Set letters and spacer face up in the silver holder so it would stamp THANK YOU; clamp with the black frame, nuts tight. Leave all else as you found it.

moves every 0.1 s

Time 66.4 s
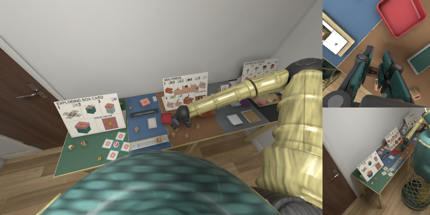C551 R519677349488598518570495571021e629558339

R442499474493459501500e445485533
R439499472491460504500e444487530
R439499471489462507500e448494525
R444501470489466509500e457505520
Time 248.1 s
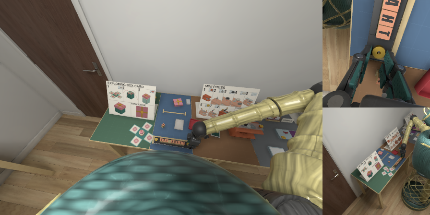C551 R550691319500600500514500599028e651568318

R499499509500446500500e481472519
R498500509500447500500e477470522
R497500508500452500500e474472522
R496499506500461500489e476476519
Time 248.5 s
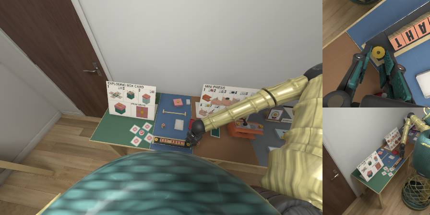C551 R549692323499600500443500582028e642556327

R499499501500490499500e494494505
R502499496500522499500
R504499493500542500500
R503500492500551501500e528531475
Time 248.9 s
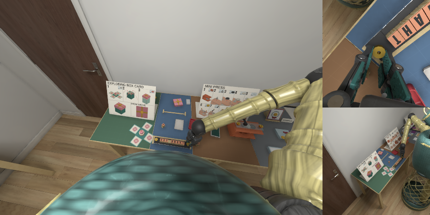C551 R550691322500600500475500597022e644559325

R500500491500554500494e525532477
R498500490500554500500e519531480
R496500491500553500500e516529483
R495500492500552500500e512526486
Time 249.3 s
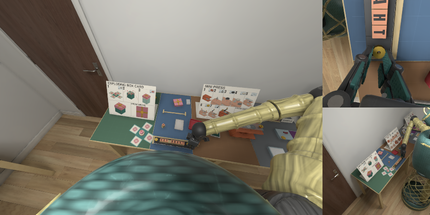C551 R550691318500600500553500585021e653572316

R495500493500547501500e510522487
R495500495500540501510e505518491
R498499498500513500506e502506497
R502499502499481500500
